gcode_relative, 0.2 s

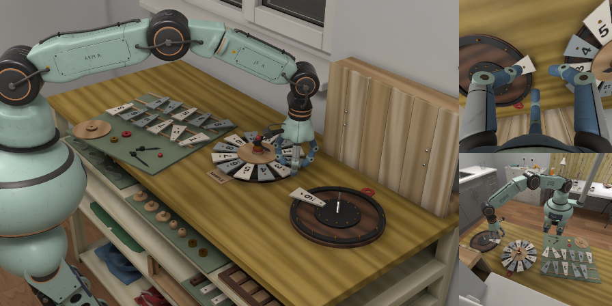R 558 -379 106, -2 3 -100, 69 72 1, 49, tips 0 -33 146, 28 16 146, -28 16 146. Base. Camera -423 -1383 974, 52 68 -51, 80 -61 0

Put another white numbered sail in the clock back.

G91 G1 X-9.8 Y46.0 Z7.5 A0.3 B-0.5 C7.6 S50.3
